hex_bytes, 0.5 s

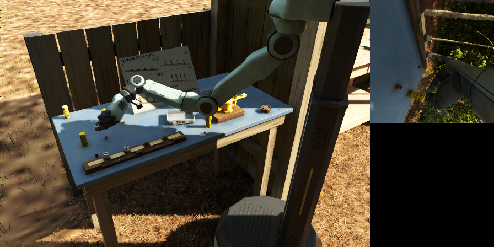R -401 707 1115, -86 49 -16, 17 -3 -98, 5, tips 19 40 148, 21 72 150, 8 55 76, -14 51 67. Base. Camera 1641, -1 53 85, 100 2 0

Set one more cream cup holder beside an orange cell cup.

B139A77DC56081A673FFF800800800800800800800800800800800800800800800
